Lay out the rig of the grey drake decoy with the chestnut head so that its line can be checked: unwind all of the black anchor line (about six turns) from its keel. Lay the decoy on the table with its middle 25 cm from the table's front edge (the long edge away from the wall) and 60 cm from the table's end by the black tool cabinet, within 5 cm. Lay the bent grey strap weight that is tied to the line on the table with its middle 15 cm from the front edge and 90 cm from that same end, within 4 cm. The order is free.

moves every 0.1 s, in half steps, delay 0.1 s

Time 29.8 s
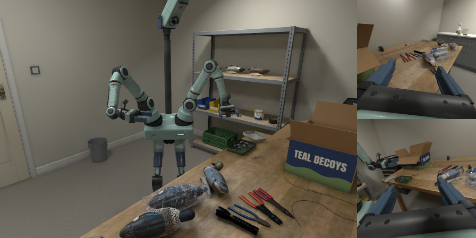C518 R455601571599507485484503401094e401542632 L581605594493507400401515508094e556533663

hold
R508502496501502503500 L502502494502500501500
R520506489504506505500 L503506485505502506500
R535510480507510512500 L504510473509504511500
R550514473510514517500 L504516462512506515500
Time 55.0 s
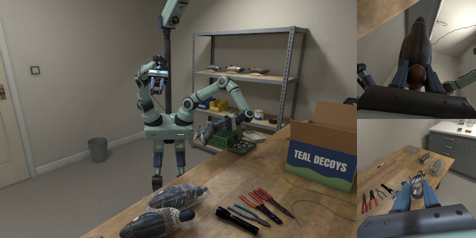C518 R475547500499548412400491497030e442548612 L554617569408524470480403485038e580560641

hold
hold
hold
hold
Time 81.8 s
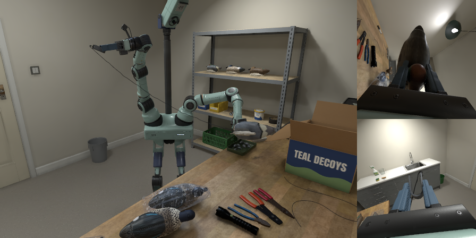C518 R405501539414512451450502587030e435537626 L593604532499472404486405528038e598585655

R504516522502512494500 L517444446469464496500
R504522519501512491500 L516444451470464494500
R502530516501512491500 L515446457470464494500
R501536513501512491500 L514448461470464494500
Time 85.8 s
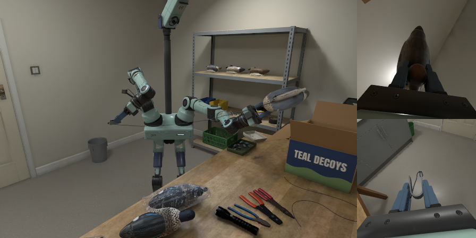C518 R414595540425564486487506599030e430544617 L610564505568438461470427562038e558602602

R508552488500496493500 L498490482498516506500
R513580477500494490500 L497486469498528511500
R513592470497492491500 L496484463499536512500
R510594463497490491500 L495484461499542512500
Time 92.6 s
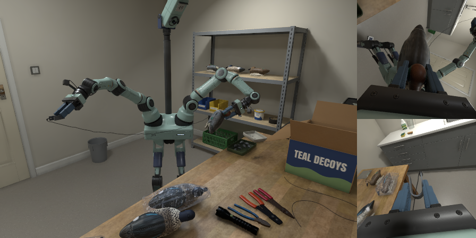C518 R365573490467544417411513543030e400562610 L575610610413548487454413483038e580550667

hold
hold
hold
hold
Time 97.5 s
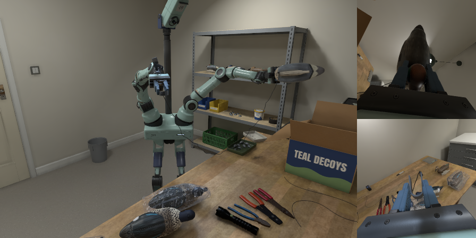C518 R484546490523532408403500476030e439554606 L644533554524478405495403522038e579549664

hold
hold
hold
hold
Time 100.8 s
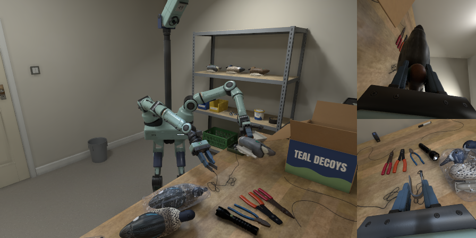C518 R539641495544552427414500449030e467595596 L602628543491517402478404485038e595573661

R462606496502492501500 L499600502505504482500e517564485
R466578496502494501500 L498576499503504485500
R476558500500494500500 L500554500501504491500
R486530503500496500500 L501530503
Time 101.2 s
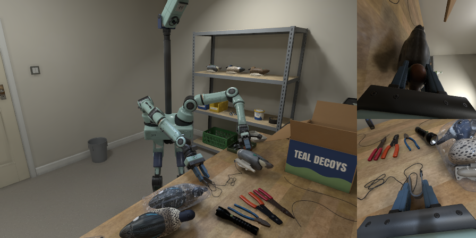C518 R533659494546554429416500445030e464605594 L602645543491522403467407482038e598585659

hold
L500502500
R500502500
hold
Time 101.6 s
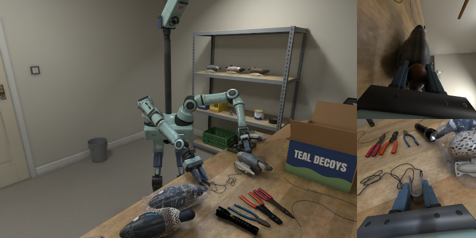C518 R532662495547553430417500444030e462607593 L602648544491522403467407482038e599588658

hold
hold
L493498496505500489500
R499502502500500500524 L487500494513500477534
L487500494512500479500
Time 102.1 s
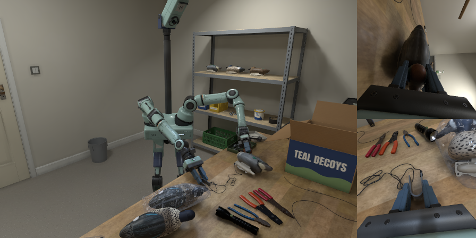C518 R532662495547553430417500444030e462607593 L602648543491523403465408481038e599587658

R500500500
hold
R502496501 L501500503
R494488508 L499494512
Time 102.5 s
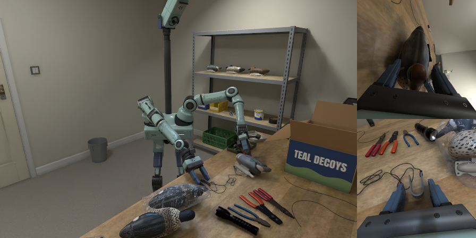C518 R532662495548553430417500444054e462607593 L600648543494529404457413477072e598584656

R488478518 L500486524
R480472525 L502480536
R477472530502500501500 L504480541
R477470530 L502480540500500500503
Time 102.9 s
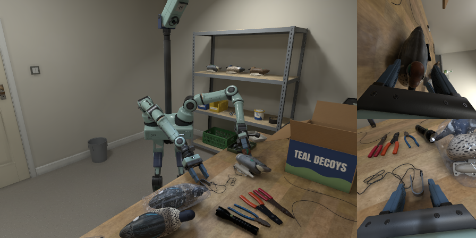C518 R531659497547553430417499444054e461598593 L600646546494529404457413477072e597581659

R475454536 L503468548
R470432545500500500506 L504450561500500500504
R468412551 L507432568e470422552
R468402551500500500503 L504418565500500500503e459412547
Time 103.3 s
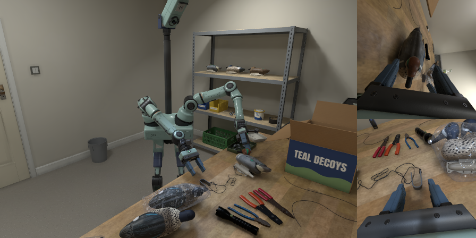C518 R526652503547554430417500444060e450588592 L601641554494529404457413477078e595573665

R474404542 L503418555
R476414535 L501426544
R482430526 L501440534500502500500
R485444522 L501452527
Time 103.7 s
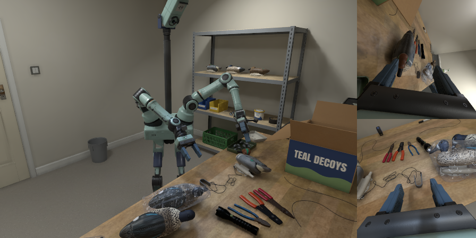C518 R521635511547553430417500444063e441572596 L602627565494529404457413476081e587558672

R491462513 L502468518
L502484508
R499494502
hold
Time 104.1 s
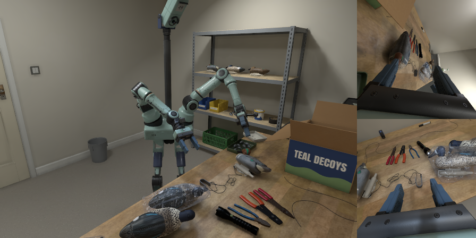C518 R519627514547554430417500444063e439565599 L602621569494529404457413477081e582551672

hold
hold
hold
L500500500
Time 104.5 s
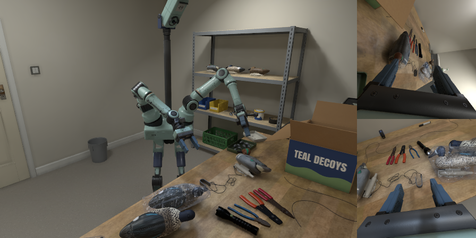C518 R519627514547554430417500444063e439565599 L602620569493529404457413477081e582551672

hold
hold
hold
hold
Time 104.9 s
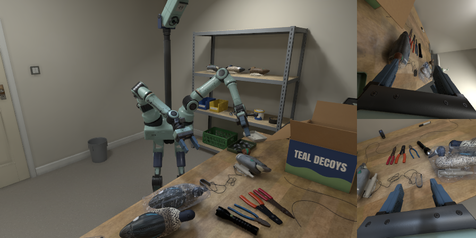C518 R519627514547554430417500444063e439565599 L602620569493529404457413477081e582551672

done
